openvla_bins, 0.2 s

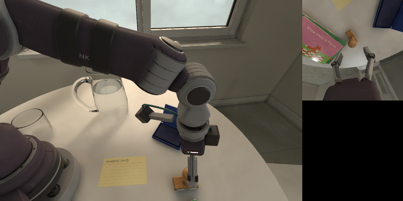R 81 128 273, 17 77 61, 18 -64 75, 60. Camera 395, 0 -76 -65

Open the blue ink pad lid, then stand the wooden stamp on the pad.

130 144 142 128 128 128 165
